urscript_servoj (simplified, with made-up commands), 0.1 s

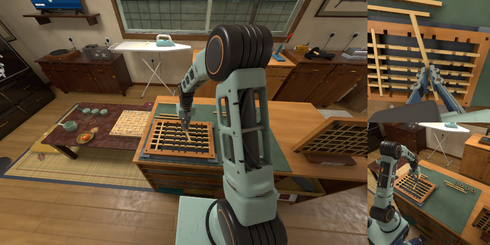R joints -16 35 6 102 -5 43 3, 496 174 97, 0 0 -100, 36 -93 0, 9. Torso joints 340. Base. Head 5 48. Camera -1 142 695, 67 6 -74, 9 -100 0
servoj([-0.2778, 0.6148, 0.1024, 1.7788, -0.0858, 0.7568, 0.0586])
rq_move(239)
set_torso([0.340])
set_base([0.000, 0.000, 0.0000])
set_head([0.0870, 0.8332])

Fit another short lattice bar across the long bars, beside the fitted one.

servoj([-0.4151, 0.6247, 0.0723, 1.7588, -0.0476, 0.7590, 0.2997])
rq_move(255)
set_head([0.0882, 0.8331])
